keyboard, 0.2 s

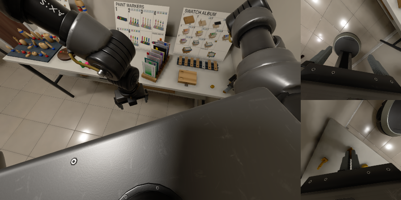R 532 597 361, 0 100 0, -79 0 -61, 6. L -80 448 194, 0 100 0, 95 0 31, 110. Base. Head -18 65. Camera 1429, 0 90 43, 100 0 0

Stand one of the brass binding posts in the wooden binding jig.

R> r5 x2
